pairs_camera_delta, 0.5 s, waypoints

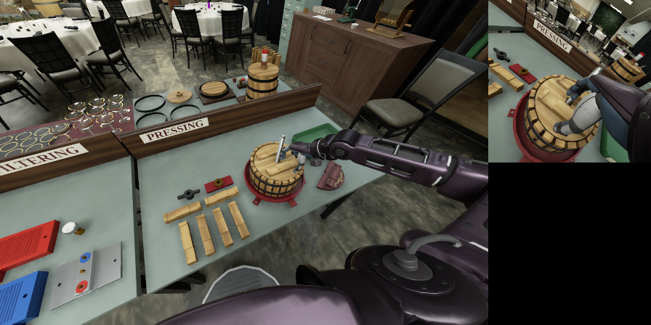R 163 3 592, -21 65 73, -53 -70 48, 56, tips 12 5 104, 20 74 105, 5 73 105, -8 34 56, -18 33 50. Base. Head -14 52. Camera 1447, 0 -62 -78

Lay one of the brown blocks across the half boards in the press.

position x=-65 y=+75 z=-20 rotation rx=+15.9 ry=-13.9 rz=-28.3 grip=+1 thumb thumb_x=+0 thumb_y=-1 thumb_z=+0 index index_x=+0 index_y=+0 index_z=+0 middle middle_x=+0 middle_y=+1 middle_z=+0 ring ring_x=+0 ring_y=+0 ring_z=+0 little little_x=+0 little_y=+0 little_z=-1
